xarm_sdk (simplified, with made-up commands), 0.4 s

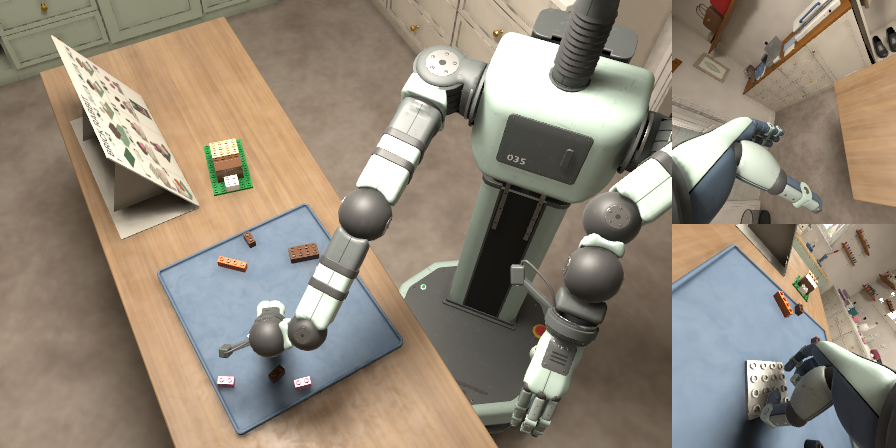R 491 -385 28, -1 0 -100, -88 -47 1, 20, tips 14 17 90, 14 62 91, 5 37 62, -8 34 56. L 571 92 390, 0 0 -100, -100 0 0, 81, tips 13 10 103, 18 -89 104, 3 -89 105, -11 -90 102. Base. Camera 996 -12 1280, -53 -23 -82, -41 91 0
right.set_servo_cartesian([490.9, -384.9, 28.3, 179.4, 0.1, -61.7])
right.set_gripper_position(209)
right.move_thumb(13.6, 17.0, 90.4)
right.move_index(13.7, 62.1, 91.4)
right.move_middle(5.1, 36.7, 62.5)
right.move_ring(-8.2, 33.8, 55.6)
left.set_servo_cartesian([571.2, 92.1, 390.3, 179.8, 0.0, -89.9])
left.set_gripper_position(850)
left.move_thumb(12.6, 10.3, 103.3)
left.move_index(17.8, -89.0, 104.3)
left.move_middle(3.4, -89.5, 105.3)
left.move_ring(-10.6, -90.1, 102.1)
base.move(0.0, 0.0, 0.0)

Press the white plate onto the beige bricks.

right.set_servo_cartesian([491.6, -385.2, 11.4, 179.4, 0.1, -61.7])
right.set_gripper_position(214)
right.move_thumb(13.7, 16.8, 90.5)
right.move_index(13.7, 62.2, 91.5)
right.move_middle(5.1, 36.4, 61.7)
right.move_ring(-8.2, 33.9, 55.6)
left.set_servo_cartesian([571.3, 92.0, 390.2, 179.8, 0.0, -89.9])
base.move(0.1, -0.1, 0.0)
